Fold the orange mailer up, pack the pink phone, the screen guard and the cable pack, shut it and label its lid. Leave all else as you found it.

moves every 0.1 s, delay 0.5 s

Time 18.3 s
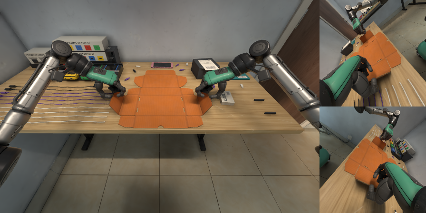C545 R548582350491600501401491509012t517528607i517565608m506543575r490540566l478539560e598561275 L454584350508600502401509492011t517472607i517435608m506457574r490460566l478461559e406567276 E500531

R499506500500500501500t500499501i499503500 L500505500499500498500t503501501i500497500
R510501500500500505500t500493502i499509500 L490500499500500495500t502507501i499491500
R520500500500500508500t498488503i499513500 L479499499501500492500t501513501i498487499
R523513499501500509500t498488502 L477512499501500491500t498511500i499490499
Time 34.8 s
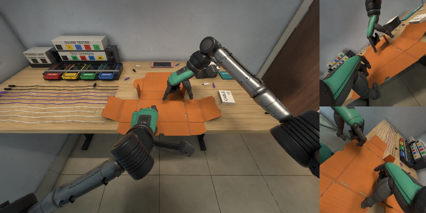C545 R518586353506600499400506500071t515487623i515604624m506543574r490540566l478539560e579558287 L494589317502593536495536407030t516484607i516421608m506457574r490460566l479461560e419593253 E500531

L500491516497500499500
Ri501502499 L500482515496500499500
L499478513494500500500
Ri502501500 L499477515493500500500t499499499
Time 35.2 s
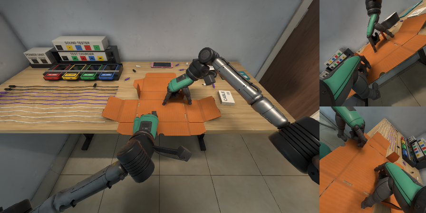C545 R518593354504600500400504500072t515487623i514604624m506543574r490540566l478539560e579561286 L494598319502593536495536407030t516484607i516421608m506457574r490460566l479461560e417594251 E500531

L500478518492500500500t499498499
L500482522492500500500
Ri504500500 L500486525492500500500t500497498
Ri504499501 L500492527492500500500
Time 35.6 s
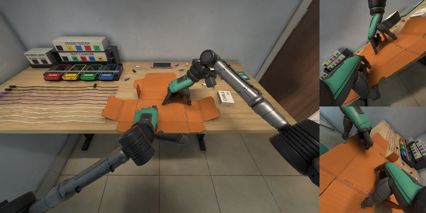C545 R518593354502600501400502500072t515487623i514606624m506543574r490540566l478539560e580562285 L494596323502594533495533406031t516486608i516421608m506457574r490460566l479461560e419593255 E500531

Ri505498501 L500496528493500500500
L500501527494500500500t500497498
Ri505498501 L500506526496500500500
Ri505497502 L499511525e502494508
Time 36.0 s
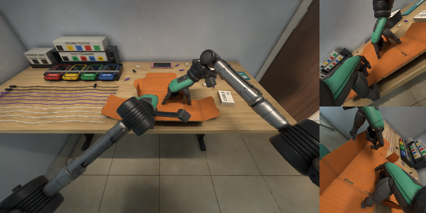C545 R518593354501600501400501501073t515488623i513607623m506543574r490540566l478539560e580562285 L494587330502598522494522403032t515486608i516421608m506457574r490460566l479461560e425590263 E500531

Ri505496502 L499514522499500500500
L499511514
Ri506495502
hold
